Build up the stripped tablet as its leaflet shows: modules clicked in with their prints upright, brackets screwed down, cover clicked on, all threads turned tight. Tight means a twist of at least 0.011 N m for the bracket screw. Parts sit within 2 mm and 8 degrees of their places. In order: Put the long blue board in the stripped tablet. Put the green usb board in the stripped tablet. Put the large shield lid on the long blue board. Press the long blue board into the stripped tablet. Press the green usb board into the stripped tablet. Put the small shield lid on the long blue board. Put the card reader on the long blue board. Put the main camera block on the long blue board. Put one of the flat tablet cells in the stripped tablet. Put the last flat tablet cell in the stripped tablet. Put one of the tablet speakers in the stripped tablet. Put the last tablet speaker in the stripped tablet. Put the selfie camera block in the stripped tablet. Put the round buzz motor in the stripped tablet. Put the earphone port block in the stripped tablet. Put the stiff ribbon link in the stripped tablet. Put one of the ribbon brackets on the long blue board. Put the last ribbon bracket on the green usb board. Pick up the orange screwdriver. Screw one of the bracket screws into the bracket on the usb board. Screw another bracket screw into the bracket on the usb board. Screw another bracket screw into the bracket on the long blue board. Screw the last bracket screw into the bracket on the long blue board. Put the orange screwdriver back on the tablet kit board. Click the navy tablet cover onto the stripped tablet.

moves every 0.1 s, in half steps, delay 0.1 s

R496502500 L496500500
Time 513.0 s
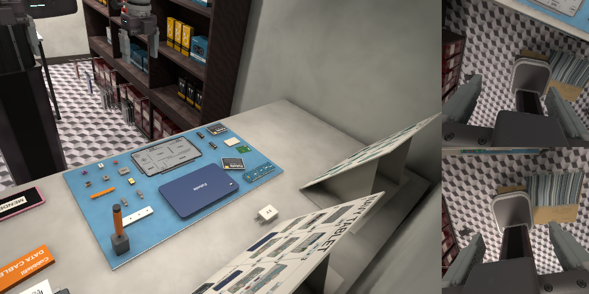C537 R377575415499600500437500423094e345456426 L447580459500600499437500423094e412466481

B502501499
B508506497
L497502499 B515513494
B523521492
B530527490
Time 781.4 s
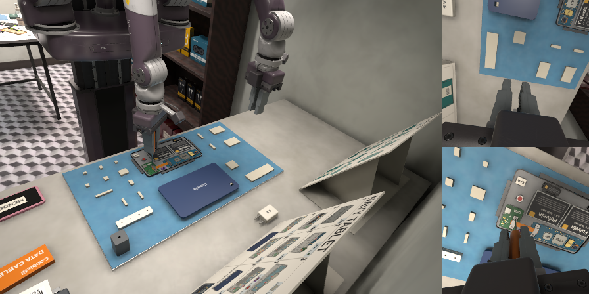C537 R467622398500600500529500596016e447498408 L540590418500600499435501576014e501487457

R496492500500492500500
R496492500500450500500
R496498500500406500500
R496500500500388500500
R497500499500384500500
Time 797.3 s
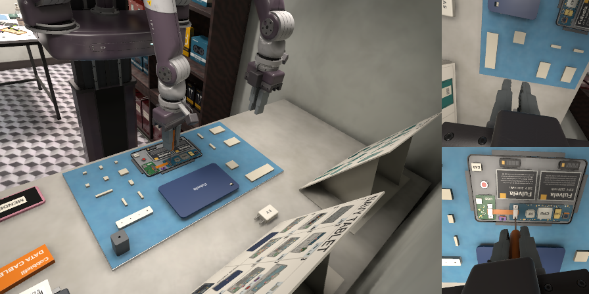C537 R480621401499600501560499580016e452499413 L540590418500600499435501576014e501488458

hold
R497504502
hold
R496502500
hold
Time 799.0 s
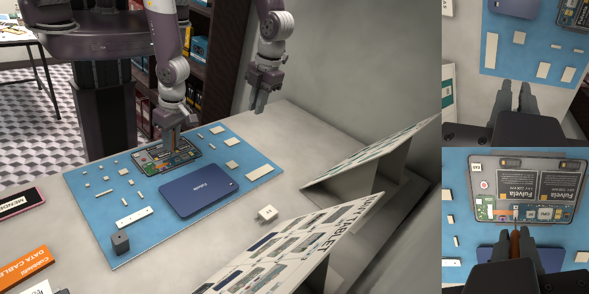C537 R480621401499600501560499580016e453499413 L540590418500600499435501576014e501488458

R496502500
hold
hold
hold
hold
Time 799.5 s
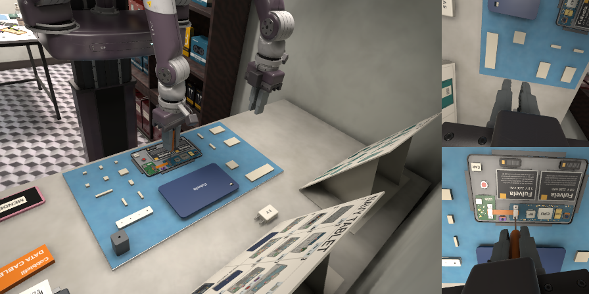C537 R480621401500600501560499580016e453499413 L540590418500600499435501576014e501488457

hold
hold
R496500500
R496498500
R496496500
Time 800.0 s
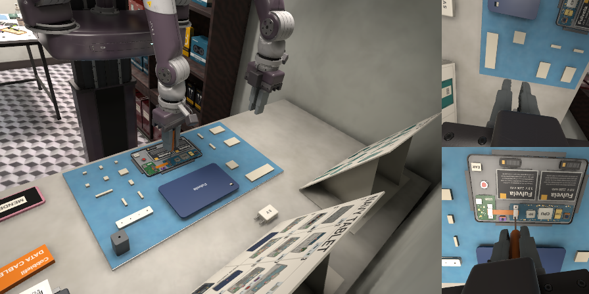C537 R480621401500600501560499580016e453499413 L540590418500600499435501576014e501488457

hold
R497500502
R498502501
R497504499
hold
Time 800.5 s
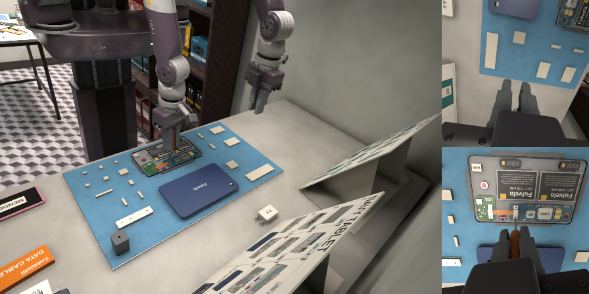C537 R480621402499600501560499580016e452499413 L540590418501600499435501576014e501488458

R496502500
hold
hold
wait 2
R497504502
R497506502500508500500
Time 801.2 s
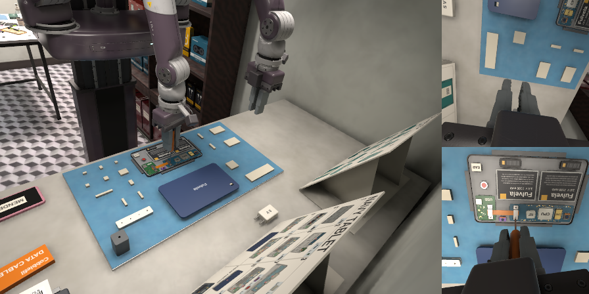C537 R480622401499600501560499580016e453499413 L540590418500600499435501576014e501488458

R497504502500550500500
R498502501499594498500
R498502501500614500500
R497502499500618500500
R497502499500618500500
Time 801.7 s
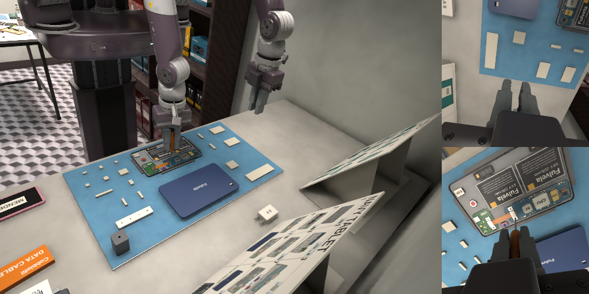C537 R480622402500600501595500532016e453500413 L540590418501600499435501576014e501488457

R497502502500618500500
R497502502500618500500
R496502500502616499500
R497502499502618499500
R497502499501618502500
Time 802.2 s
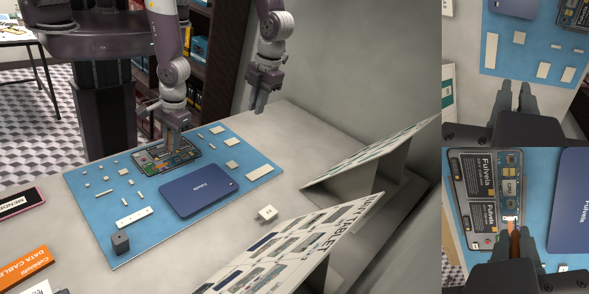C537 R480622402500600500570500429016e453500413 L540590418500600499435501576014e501488457

R497502499501618502500
R496502500500618500500
R494502499502618499500
R494502499502620499500
R494502499500620500500
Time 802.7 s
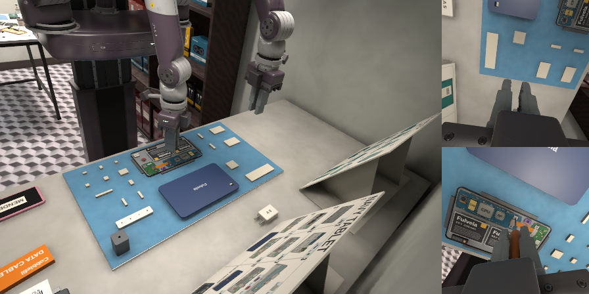C537 R481622401499600500467500406016e453500413 L540590418500600499435501576014e501488457

R496502500500618500500
R496502500500618500500
R494502499500616500500
R493502500502618499500
R494502502502618499500
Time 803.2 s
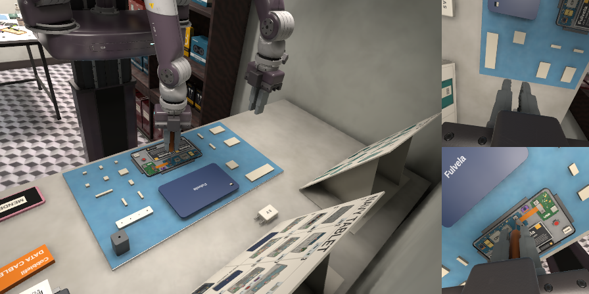C537 R480622401499600500401499490016e453500413 L540590418501600499435501576014e501488457

R494502502500618500500
R494502502500618500500
R494502502500618500500
R494502502500618500500
R495502503500618500500
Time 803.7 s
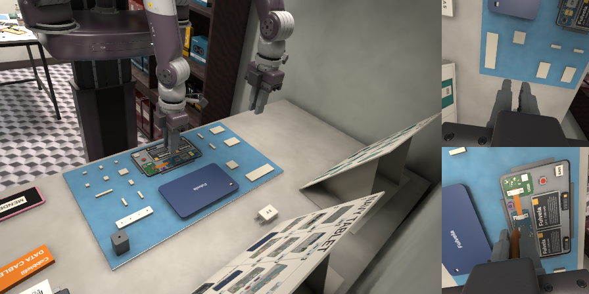C537 R480622401499600500448499585016e453500413 L540590418500600499435501576014e501488457

R495502503500610500500
R497498502502568499500
R496494500502516499500
R497494499500454500500
R497496499500406500500
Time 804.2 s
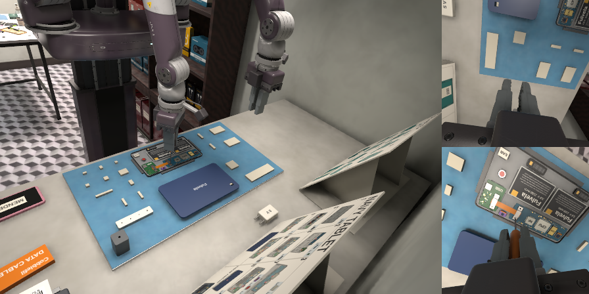C537 R480621401500600501518499598016e452499413 L540590418500600499435501576014e501488457

R497500499500386500500
R497500499500384500500
R497500499500382500500
R497500499500382500500
R497500499500382500500
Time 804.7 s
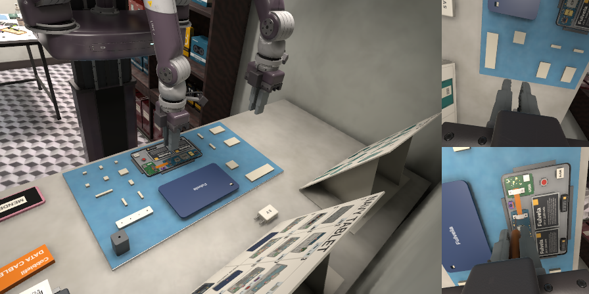C537 R480621401499600501426499567016e452499413 L540590418500600499435501576014e501488458

R497500499500382500500
R498500501500384500500
R498500501502382499500
R498500501502382499500
R497500502499382498500
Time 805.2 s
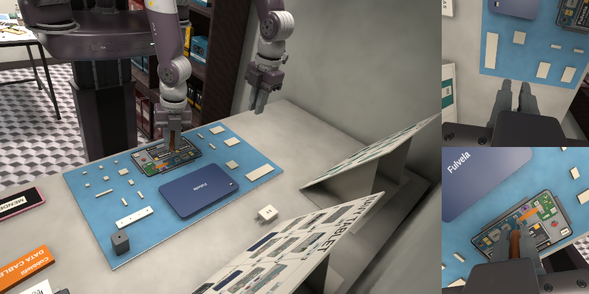C537 R480621401499600501407499462016e452499413 L540590418500600499435501576014e501488458

R497500502499382498500
R497500502500384500500
R497500502500382500500
R497500502500382500500
R496500500499382498500
